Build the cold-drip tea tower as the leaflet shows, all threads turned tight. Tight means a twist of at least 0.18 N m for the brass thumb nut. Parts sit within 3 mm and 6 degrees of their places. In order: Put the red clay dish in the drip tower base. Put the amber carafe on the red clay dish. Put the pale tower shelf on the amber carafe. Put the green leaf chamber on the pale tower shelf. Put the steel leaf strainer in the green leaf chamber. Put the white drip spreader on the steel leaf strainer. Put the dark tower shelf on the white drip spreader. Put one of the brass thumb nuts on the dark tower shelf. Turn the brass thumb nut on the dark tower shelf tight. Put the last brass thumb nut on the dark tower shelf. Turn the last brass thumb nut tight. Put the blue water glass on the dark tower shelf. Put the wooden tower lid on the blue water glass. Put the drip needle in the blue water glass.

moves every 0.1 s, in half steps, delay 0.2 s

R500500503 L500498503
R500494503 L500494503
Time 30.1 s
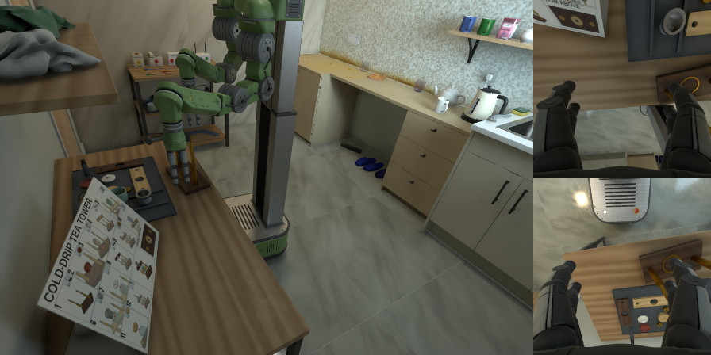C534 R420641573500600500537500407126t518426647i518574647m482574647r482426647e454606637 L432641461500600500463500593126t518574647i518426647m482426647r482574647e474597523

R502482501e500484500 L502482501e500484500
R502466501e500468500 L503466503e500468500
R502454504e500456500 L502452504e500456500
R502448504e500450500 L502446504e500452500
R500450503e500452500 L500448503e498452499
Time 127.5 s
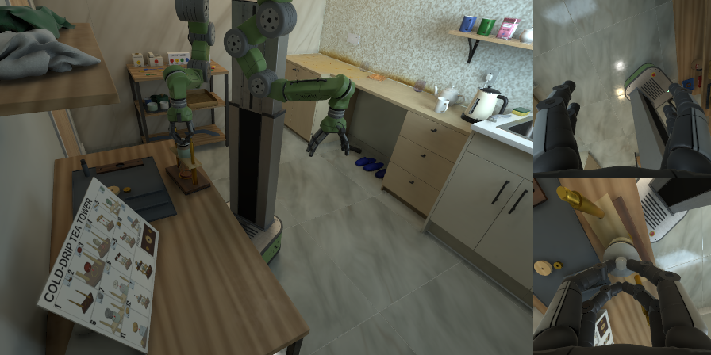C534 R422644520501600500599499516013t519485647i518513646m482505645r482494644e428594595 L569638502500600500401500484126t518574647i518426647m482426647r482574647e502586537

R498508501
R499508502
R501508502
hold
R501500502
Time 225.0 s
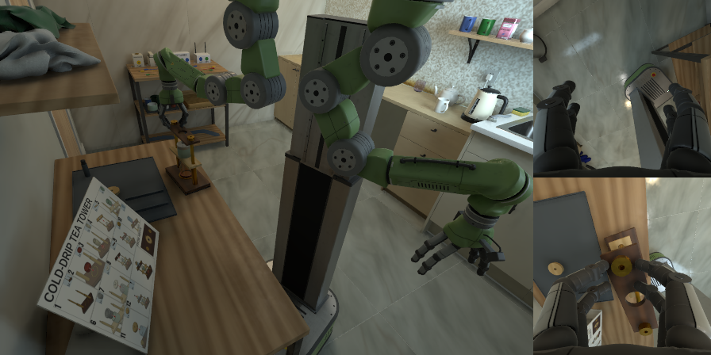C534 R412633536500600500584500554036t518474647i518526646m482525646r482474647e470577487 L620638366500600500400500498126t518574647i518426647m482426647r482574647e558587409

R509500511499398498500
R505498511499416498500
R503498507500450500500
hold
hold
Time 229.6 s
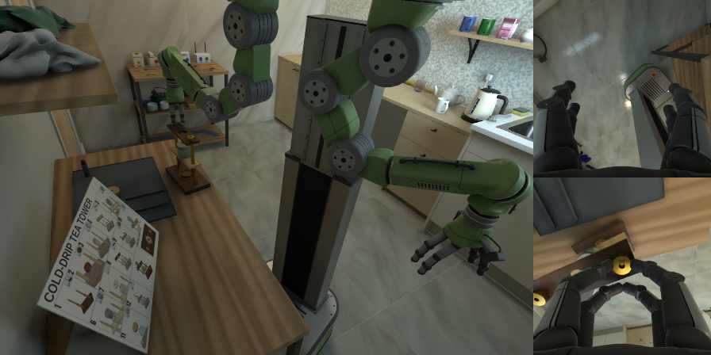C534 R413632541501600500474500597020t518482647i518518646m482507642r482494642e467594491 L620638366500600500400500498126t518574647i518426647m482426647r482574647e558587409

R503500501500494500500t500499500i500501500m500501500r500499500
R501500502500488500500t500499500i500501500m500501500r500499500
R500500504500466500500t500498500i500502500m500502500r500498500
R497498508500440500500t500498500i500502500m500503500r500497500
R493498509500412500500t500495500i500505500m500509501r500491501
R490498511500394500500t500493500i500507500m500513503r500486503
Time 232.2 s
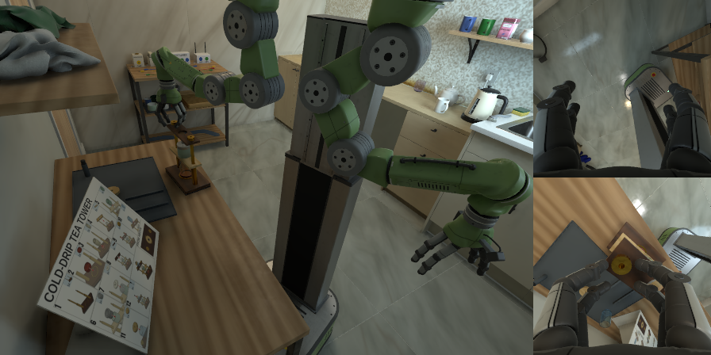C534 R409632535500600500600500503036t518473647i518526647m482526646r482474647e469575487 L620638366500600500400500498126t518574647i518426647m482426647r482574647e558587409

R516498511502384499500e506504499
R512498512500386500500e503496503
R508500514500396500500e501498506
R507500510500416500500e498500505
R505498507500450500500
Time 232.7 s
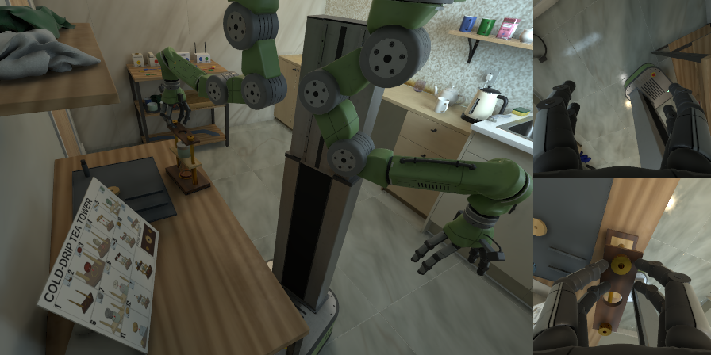C534 R413632538500600500546500589036t518473647i518526647m482526646r482474647e470576487 L620638366500600500400500498126t518574647i518426647m482426647r482574647e558587409

R501498502500482500500
hold
hold
R502500499t500504500i500497500m500498501r500504500
R504500498500502500500t500510500i500491500m500493501r500509500
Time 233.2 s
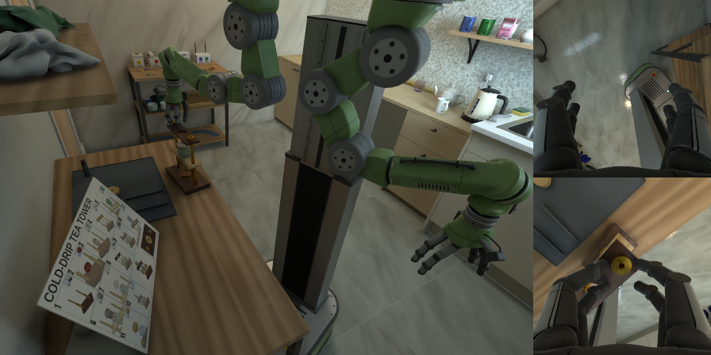C534 R414632539500600500516500599036t518473647i518526647m482526646r482474647e470576487 L620638366500600500400500498126t518574647i518426647m482426647r482574647e558588409

Rt500512500i500489500m500489501r500511500
R501500497500504500500t500505498i500493498m500494498r500507498
R499500498500506500500t500507496i500489496m500491496r500510496
R499500498500510500500t500511495i500483493m500488494r500513494
R500498496500532500500
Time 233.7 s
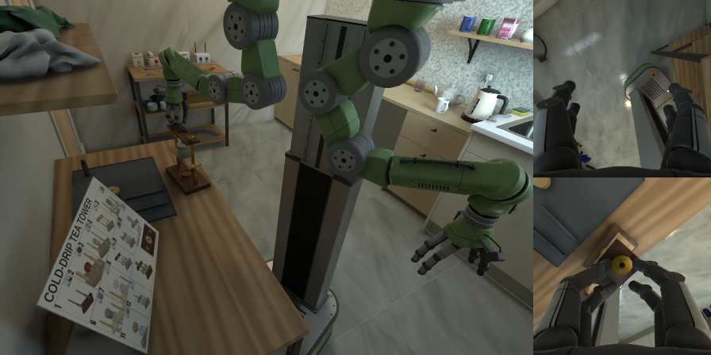C534 R414633539500600500519500598024t518480647i518520647m482516645r482486645e470576487 L620638366500600500400500498126t518574647i518426647m482426647r482574647e558588409

R498498490500560500500t500513496i500482494m500491497r500508497
R494498487500588500500
R490498487501608502500m500496499
R486498488501616502500
R485498491500618500500
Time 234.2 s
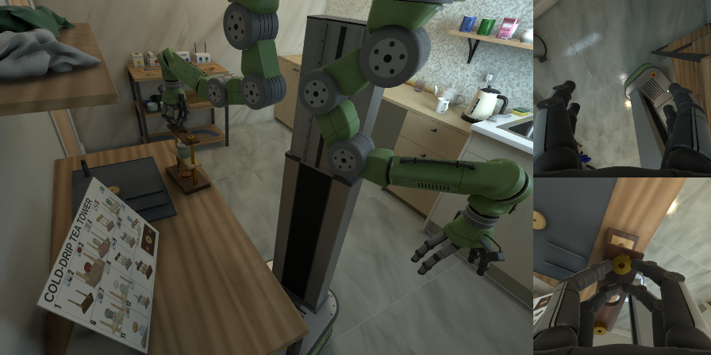C534 R412633536500600500573500568021t518481647i518519647m482507642r482494642e470580486 L620638366500600500400500498126t518574647i518426647m482426647r482574647e558588409

R485498496498618501500
R482500499500618500500
R484498503500618500500
R485498506500618500500
R487500510500618500500
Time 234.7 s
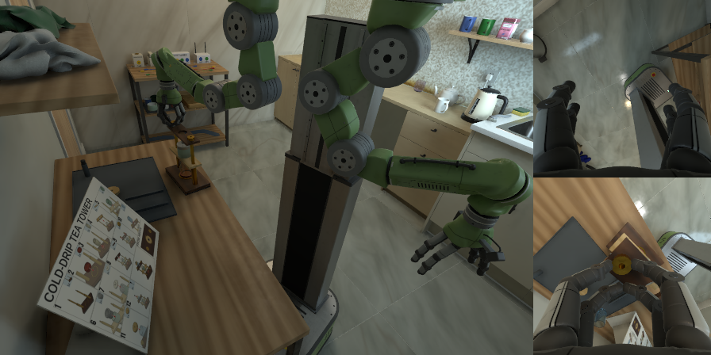C534 R408633535500600500594500466021t518481647i518518647m482507642r482494642e467584488 L620638366500600500400500498126t518574647i518426647m482426647r482574647e558588409

R490498513501616502500
R494498516501618502500
R496500517500618500500
R501500517500618500500
R505498517500616500500
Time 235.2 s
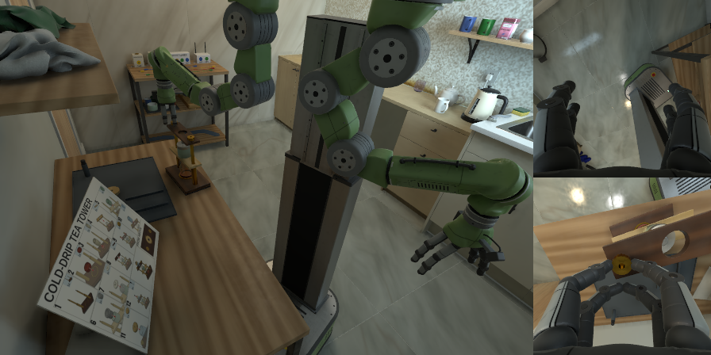C534 R405633539500600500513500401021t518481647i518518647m482507642r482494642e463588492 L620638366500600500400500498126t518574647i518426647m482426647r482574647e558588409

R509498516500616500500
R513498514501618502500
R516498513501618502500
R519500509500618500500
R519500505498618501500
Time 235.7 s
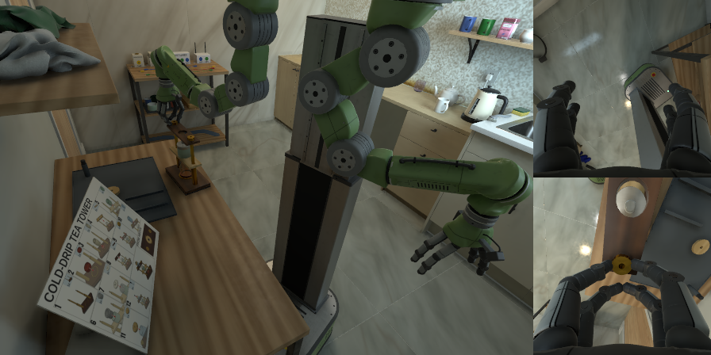C534 R407633544500600500418500443021t518482647i518519647m482507642r482494642e462592494 L619638366500600500400500498126t518574647i518426647m482426647r482574647e558588409

R520498500498618501500
R521498498500618500500e512502493
R519500494500618500500e515496489
R518500490500616500500i499482493e514496487
R516498487500614500500e510502489
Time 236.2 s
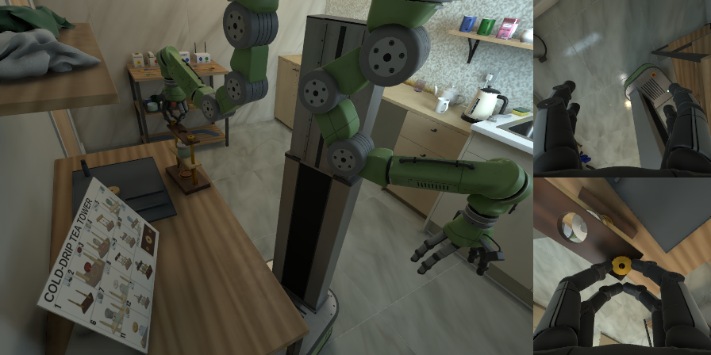C534 R411633544500600500412500547021t518482647i518519647m482507642r482494642e465594493 L619638366500600500400500498126t518574647i518426647m482426647r482574647e558587409

R512498486500602500500e507508491
R508500488500584500500e506508493
R505498491500550500500
R503498497500518500500
Rt500508497i499487495m500501500r500499500
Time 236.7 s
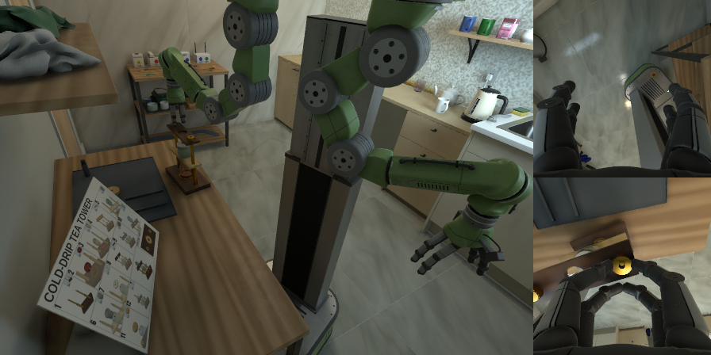C534 R414633541500600500473500596021t518482647i518519647m482507642r482494642e467596491 L620638366500600500400500498126t518574647i518426647m482426647r482574647e558587409

R502498499500500500500i499487495
Rt500505498i499492497m500502501r500498501
Rt500502499i500497499m500499500r500501500
R502498499500498500500t500499500i500501500m500499500r500501500
R502498499500494500500i500501500m500500499r500500499
R501500502500488500500t500499500i500502500m500502500r500498500
R500500504500466500500t500498500i500502500m500503500r500497500
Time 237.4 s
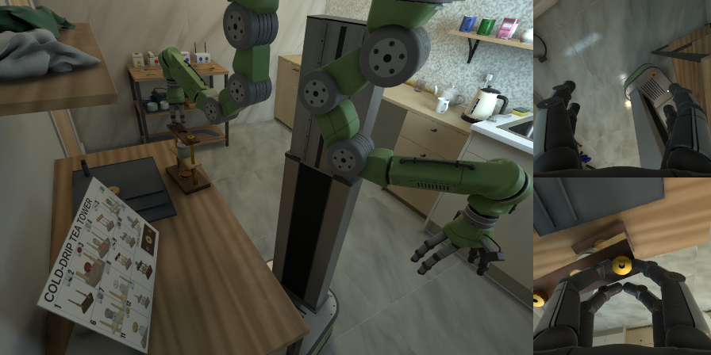C534 R414633541500600500474500597024t518480647i518520647m482508643r482493643e467595491 L620638366500600500400500498126t518574647i518426647m482426647r482574647e558587409

R497498508500438500500t500494500i500505500m500508502r500491502
R493498509500412500500t500493500i500506500m500512503r500486503
R490498511500394500500t500496500i500504500m500513503r500486503
R486500508500386500500m500510502r500490502
R485498506500382500500t500501500r500494502
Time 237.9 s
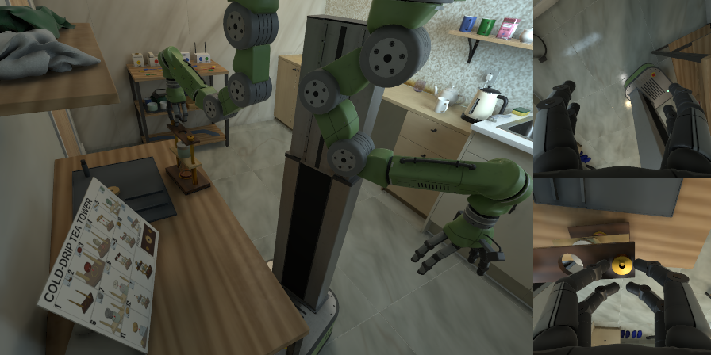C534 R412633543500600500428500569036t518473647i518526647m482517645r482483644e465593493 L620638366500600500400500498126t518574647i518426647m482426647r482574647e558587409

R486498502500382500500i500499500m500503501
R484498498501382502500m500502501
R484498494501384502500r500499500
R485498491500384500500e496476495
R488500488500384500500
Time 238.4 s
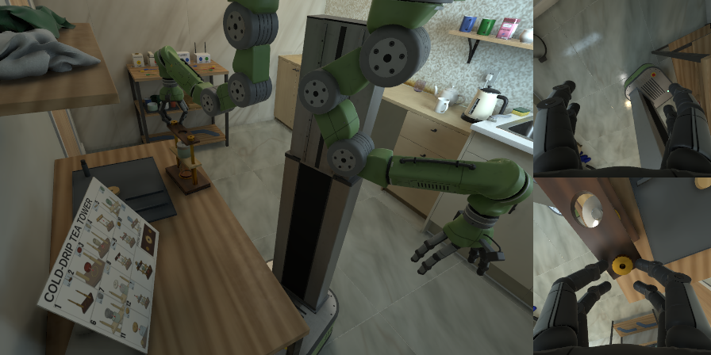C534 R408633544500600500405500468036t518474647i518526647m482525647r482475647e463588494 L620638366500600500400500498126t518574647i518426647m482426647r482574647e558587409

R491498484500382500500
R495498483502382499500
R498498481500382500500
R501498482500384500500
R505498482500382500500
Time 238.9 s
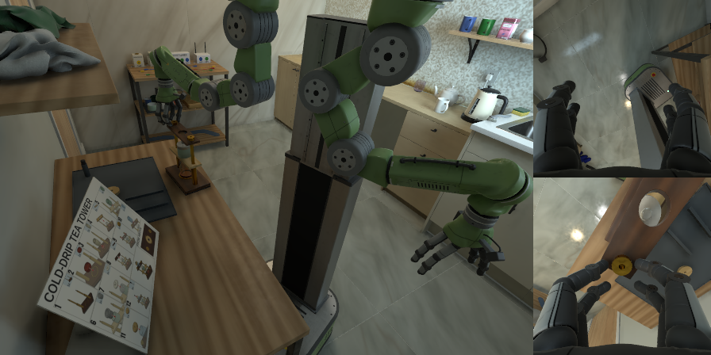C534 R405633540500600500485500401036t518474647i518526647m482526647r482474647e463583492 L620638366500600500400500498126t518574647i518426647m482426647r482574647e558587409

R509500481500382500500
R513500484500382500500
R515498489500382500500
R517498493500384500500e517478488
R519500494500384500500
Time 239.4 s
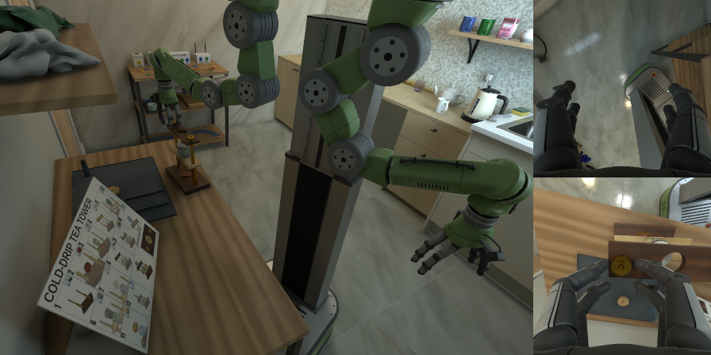C534 R407633536500600500581500441036t518474647i518526647m482526647r482474647e467580488 L620638366500600500400500498126t518574647i518426647m482426647r482574647e558587409

R519498498500382500500
R519498503500382500500e511496495
R518500505500382500500e508504499
R516500511500384500500e506504499
R513498514500386500500
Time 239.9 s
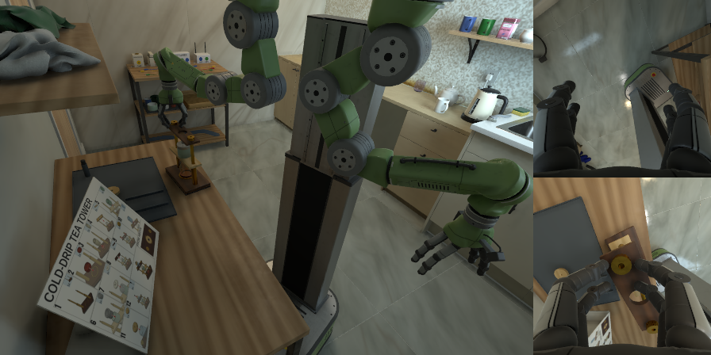C534 R411633536500600500589500545036t518474647i518526647m482526647r482474647e470577486 L620638366500600500400500498126t518574647i518426647m482426647r482574647e558587409

R507498512500396500500e500494504
R507498510500416500500e500498504
R505498507502450499500
hold
R500500500500498500500
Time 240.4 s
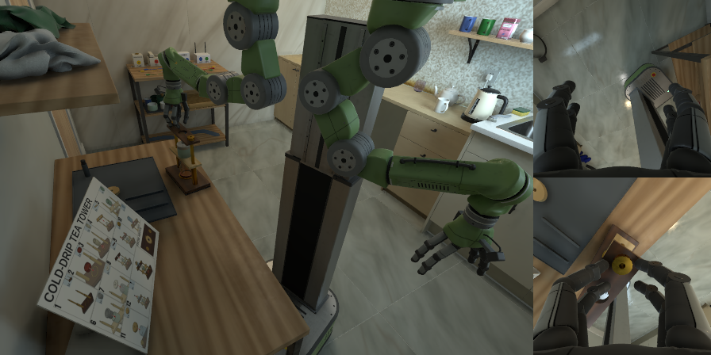C534 R414633539500600500520500598036t518474647i518526647m482526647r482474647e471576487 L620638366500600500400500498126t518574647i518426647m482426647r482574647e558587409

hold
hold
Rt500504500i500496500m500497500r500503500
R501498497t500509500i500491500m500491500r500508500
R501498497500502500500t500504500i500497500m500497500r500503500
R501498497500504500500t500505498i500492498m500492498r500508498
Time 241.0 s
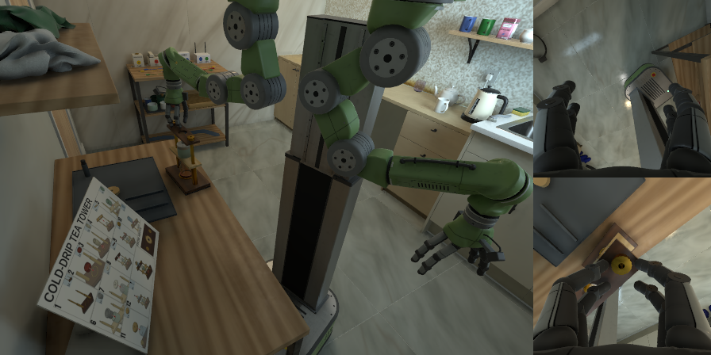C534 R414633539500600500516500599032t518476647i518524647m482525647r482475647e470576487 L620638366500600500400500498126t518574647i518426647m482426647r482574647e558587409

R502498499500504500500t500508497i500487495m500488496r500512496
R501500497500510500500t500512496i500482493m500483494r500516494
R499498494500534500500m500488495
R498498490500560500500t500512496i500482494m500492497r500508497
R494498487501588502500r500504499
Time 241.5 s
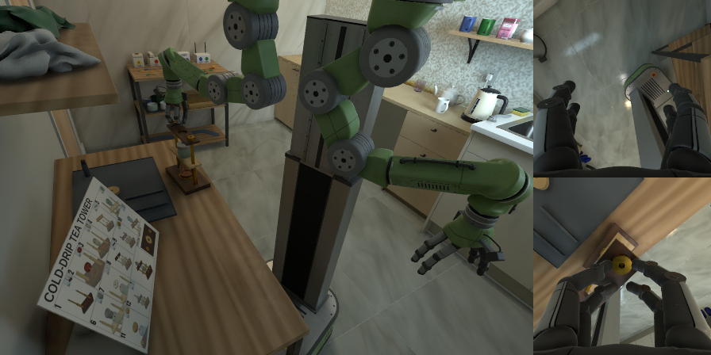C534 R414633539500600500524500597022t518481646i518519646m482508642r482491642e470577487 L620638366500600500400500498126t518574647i518426647m482426647r482574647e558587409

R490498487501608502500
R488498488500616500500
R485498491500618500500
R482498495500618500500
R484498498500618500500
